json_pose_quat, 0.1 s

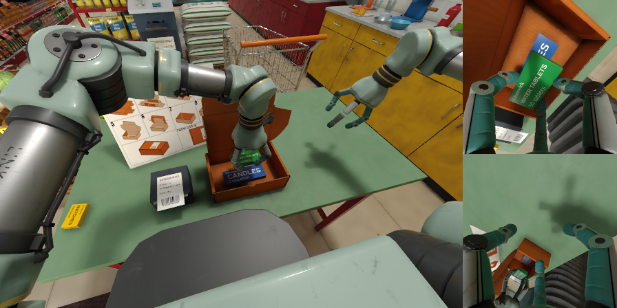R 460 -489 173, 18 29 -94, -98 3 -18, 85, tips 0 -50 146, 44 25 147, -44 25 147. L 404 -151 119, -3 0 -100, -50 -86 2, 51, tips 0 30 144, 38 -22 147, -24 -11 144. Base. Camera 99 -23 548, 62 -16 -77, -25 -97 0
{"right": {"position": [0.460, -0.489, 0.173], "rotation": [0.168, -0.697, 0.696, 0.041], "gripper": 0.085, "thumb": [0.000, -0.050, 0.146], "index": [0.044, 0.025, 0.147], "middle": [-0.044, 0.025, 0.147]}, "left": {"position": [0.404, -0.151, 0.119], "rotation": [0.004, 0.965, -0.261, -0.015], "gripper": 0.051, "thumb": [0.000, 0.030, 0.144], "index": [0.038, -0.022, 0.147], "middle": [-0.024, -0.011, 0.144]}, "base": [0.000, 0.000, 0.000]}

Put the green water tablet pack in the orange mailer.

{"right": {"position": [0.461, -0.489, 0.172], "rotation": [0.167, -0.696, 0.697, 0.042], "middle": [-0.044, 0.026, 0.146]}, "left": {"position": [0.405, -0.153, 0.084], "rotation": [0.003, 0.965, -0.261, -0.015], "gripper": 0.036, "thumb": [0.000, 0.025, 0.143], "index": [0.013, -0.009, 0.139], "middle": [-0.011, -0.015, 0.140]}}
